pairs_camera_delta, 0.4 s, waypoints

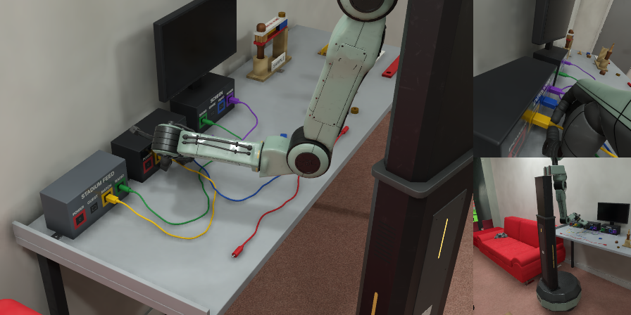R -184 16 1844, -29 60 75, 51 -56 65, 0, tips 22 45 127, 25 68 128, 8 52 84, -13 49 74. Base. Camera 1073, 0 -83 -56

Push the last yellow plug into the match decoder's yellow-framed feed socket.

position x=+2 y=-5 z=-7 rotation rx=-0.2 ry=-0.2 rz=-0.3 grip=+15 thumb thumb_x=+0 thumb_y=-12 thumb_z=+2 index index_x=-2 index_y=+12 index_z=+3 middle middle_x=-1 middle_y=+0 middle_z=+6 ring ring_x=+0 ring_y=-1 ring_z=+5 | base forward=+0 left=+0 turn_left=+0.0
